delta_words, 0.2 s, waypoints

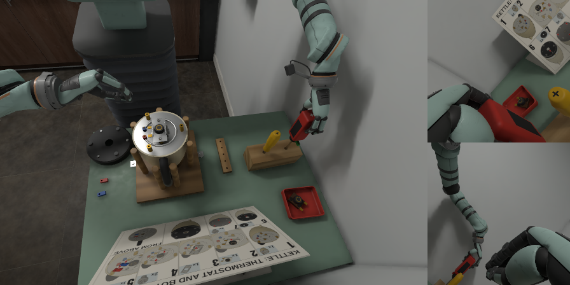R -165 353 311, 73 67 14, 66 -74 13, 0, tips 12 37 104, 18 44 106, 3 42 105. L 308 465 341, 2 100 1, -21 -1 98, 36, tips 12 -13 105, 17 -61 105, 3 -61 105. Base. Camera 693, 7 87 50, 100 -8 0

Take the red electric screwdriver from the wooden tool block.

R right 6 away 2 tipaway 0t501504499i499497499m500499499 L up 41 near 7 cw 2 close 14t503466489i500523492m500513496 B500500500
